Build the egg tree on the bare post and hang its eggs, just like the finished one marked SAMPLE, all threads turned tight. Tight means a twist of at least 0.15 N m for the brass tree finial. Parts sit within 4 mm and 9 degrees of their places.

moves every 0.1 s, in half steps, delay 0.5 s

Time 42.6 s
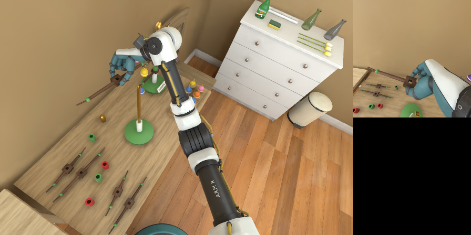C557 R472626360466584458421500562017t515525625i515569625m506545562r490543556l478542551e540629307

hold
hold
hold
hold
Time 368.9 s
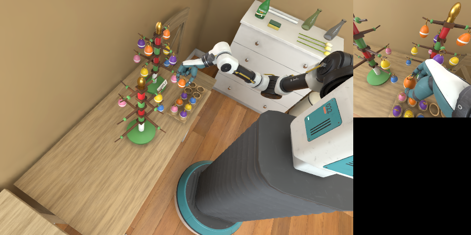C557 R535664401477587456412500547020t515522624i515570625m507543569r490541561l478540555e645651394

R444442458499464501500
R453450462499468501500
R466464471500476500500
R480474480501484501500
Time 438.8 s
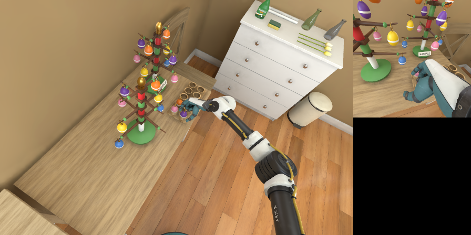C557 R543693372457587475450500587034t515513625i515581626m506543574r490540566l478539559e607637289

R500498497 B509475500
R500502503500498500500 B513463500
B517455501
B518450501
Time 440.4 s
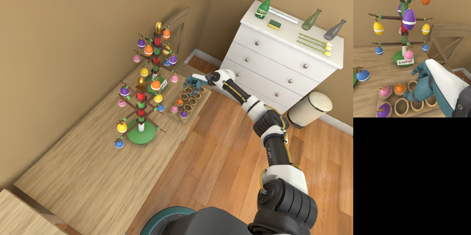C557 R549693412457587475449500586034t515513625i515581626m506543574r490540566l478539559e614636329

hold
hold
R500496494
hold
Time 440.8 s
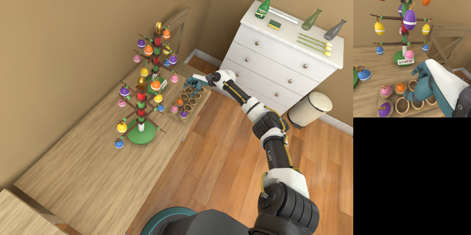C557 R550693412457587475450500586034t515513625i515581626m506543574r490540566l478539559e613637329

hold
hold
hold
R498504494
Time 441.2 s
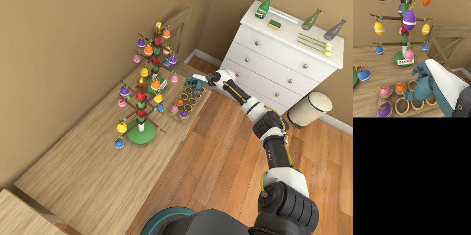C557 R550693412457587475450500586034t515513625i515581626m506543574r490540566l478539559e613636329

R493514493
R489534491
R485548489
R482556486
R480556486500500500500
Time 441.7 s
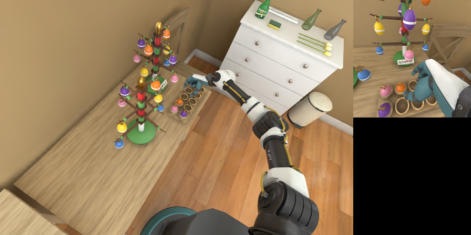C557 R550693412457587475450500586034t515513625i515581626m506543574r490540566l478539559e613637329

R478550485
R477542483
R483528483
R489518488
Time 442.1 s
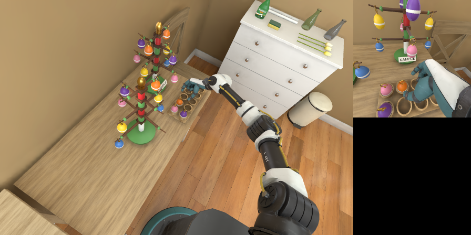C557 R547701411457587475450500586034t515513625i515581626m506543574r490540566l478539559e610642328

R496506493
hold
hold
hold
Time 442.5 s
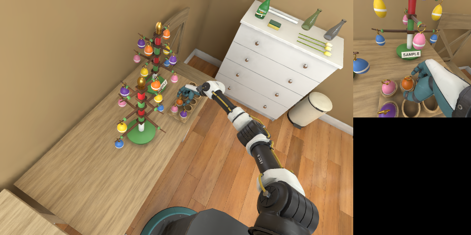C557 R543711409457587475449500586034t515513625i515581626m506543574r490540566l478539559e603650326

Rt500505500i500495500
hold
Rt500505500i500495500
Rt500504500i500494500
Rt500504500i500494500
Rt500504500i500493500
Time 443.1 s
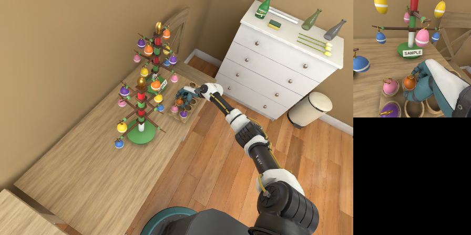C557 R542714408457587475450500586034t515513625i515581626m506543574r490540566l478539559e601651325

Rt500504500i500493500
Rt500502499i500496499
Rt500505499i500495498m500500498r500500498l501500499
Rm500500497r500500497l501500497
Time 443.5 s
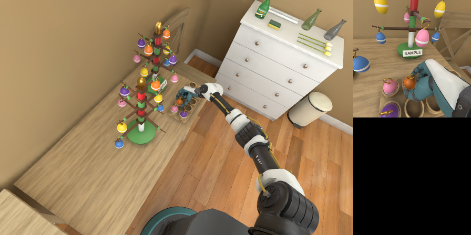C557 R542714408457587475450500586026t515518625i515574626m506543574r490540566l478539559e601651325

Rt500507499i501493499m500500497
Rm500500497r500500497
R500490494m500500497r500501498l500501498
R500480494
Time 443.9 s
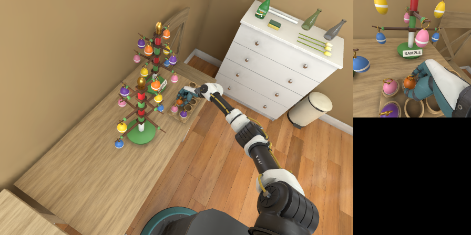C557 R542713408457587475450500586022t515520625i515570626m506543574r490540566l478539559e602651325

R501458499
R503432500500502500500
R505412506500506500500
R512406513500512500500
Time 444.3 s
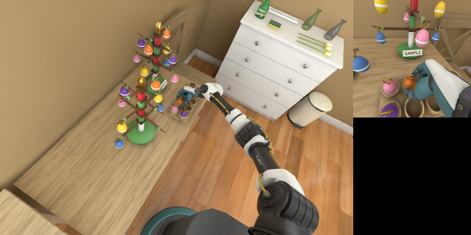C557 R542713408457587475450500586021t515521624i515570626m507543571r490540563l479539556e601651325

R517402528501520501500
R522404540500530500500
R521404545501536499500
R517402546501538499500
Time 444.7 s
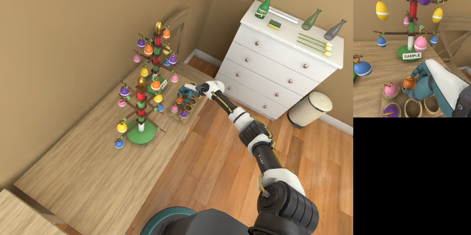C557 R542707408457587475450500587020t515521624i515569626m507543569r490541562l479540555e606648326

R509400543501538499500
R498400540500538500500
R488400535500538500500
R477402528500536500500
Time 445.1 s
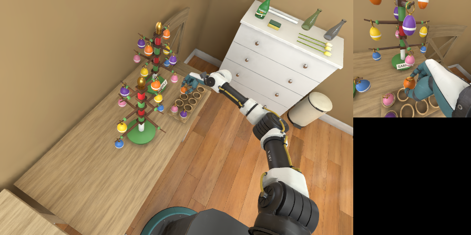C557 R545688414454587481462500592020t515521624i515569626m507543569r490541562l479540555e614636329

R475404523500534500500
R475400520500536500500
R478398517500536500500
R484402509500532500500
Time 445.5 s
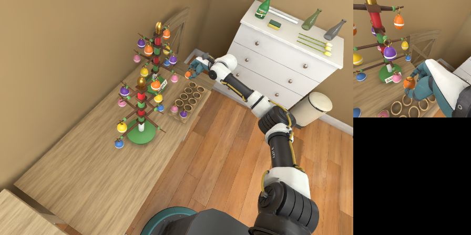C557 R547669424452587494487500599020t515521624i515569626m507543569r490541562l479540555e615630331

R490418504500526500500
R497440500501520501500
R500464497501512501500
R503484497
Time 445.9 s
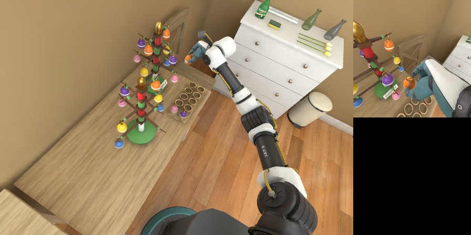C557 R543649431451587506513500599020t515521624i515569626m507543569r490541562l479540555e598636334

hold
R500496497500500500500
hold
R500496494
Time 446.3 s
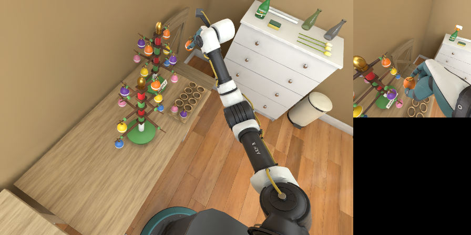C557 R541633433453587516532500595020t515521624i515569626m507543569r490541562l479540555e581633336

hold
hold
hold
hold
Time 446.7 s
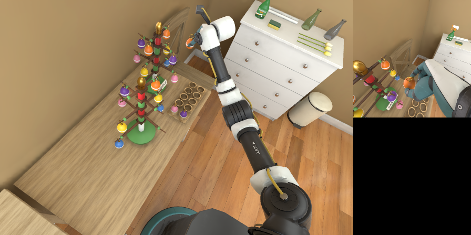C557 R541632433453587517534500594020t515521624i515569626m507543569r490541562l479540555e580632336

Rt501505500r500501499
R503496497
hold
hold
